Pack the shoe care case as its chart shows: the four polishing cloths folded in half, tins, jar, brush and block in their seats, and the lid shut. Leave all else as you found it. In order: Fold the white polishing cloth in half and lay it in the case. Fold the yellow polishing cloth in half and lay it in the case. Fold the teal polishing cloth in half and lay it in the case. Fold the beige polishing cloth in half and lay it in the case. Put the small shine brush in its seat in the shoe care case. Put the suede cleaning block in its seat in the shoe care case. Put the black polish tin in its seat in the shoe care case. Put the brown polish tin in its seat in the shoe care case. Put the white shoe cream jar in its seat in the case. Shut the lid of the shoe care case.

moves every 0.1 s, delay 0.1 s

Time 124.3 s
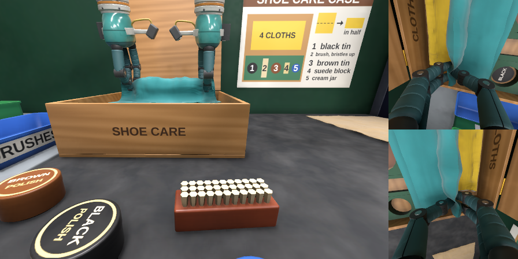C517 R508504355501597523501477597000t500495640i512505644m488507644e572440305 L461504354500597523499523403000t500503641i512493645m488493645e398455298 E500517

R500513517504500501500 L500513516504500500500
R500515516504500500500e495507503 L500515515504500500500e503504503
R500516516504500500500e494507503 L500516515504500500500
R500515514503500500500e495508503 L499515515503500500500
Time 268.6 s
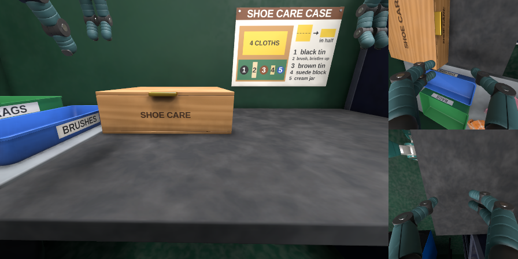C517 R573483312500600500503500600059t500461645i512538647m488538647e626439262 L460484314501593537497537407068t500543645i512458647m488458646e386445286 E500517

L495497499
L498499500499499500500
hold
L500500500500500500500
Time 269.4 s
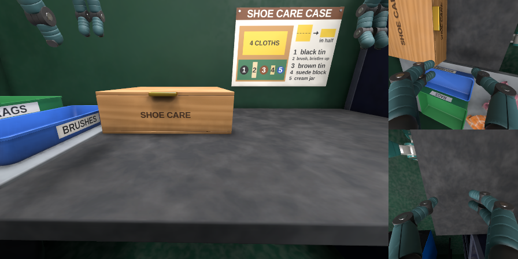C517 R573483312500600500503500600059t500461645i512538647m488538647e626439262 L458483313501594534498534406070t500544645i512457647m488457646e384444284 E500517

hold
hold
hold
hold
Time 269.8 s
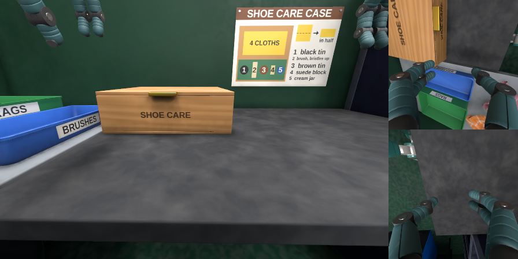C517 R573483312500600500503500600059t500461645i512538647m488538647e626439263 L458483314500594534498534406070t500544645i512457647m488457646e384444284 E500517

done
